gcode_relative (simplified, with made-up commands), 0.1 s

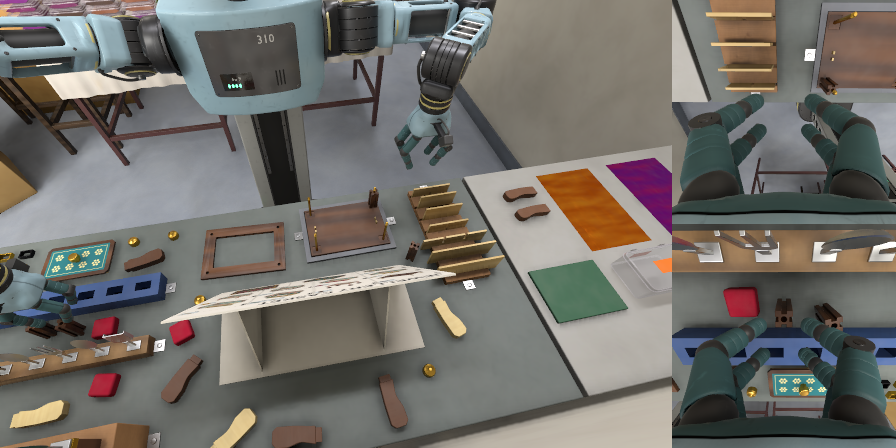R 496 -457 82, -1 0 -100, 1 -100 0, 33, tips 19 -25 131, 19 24 131, -19 24 131, -19 -24 131. L 312 339 180, 0 0 -100, 0 -100 0, 39, tips 19 28 131, 19 -28 131, -19 -28 131, -19 28 131. Base. Camera 809 54 691, -56 10 -82, 18 98 -1

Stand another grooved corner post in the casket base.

T1 G91 G1 X0.1 Y0.4 Z-1.2 A0.0 B0.0 C0.0 S33.1
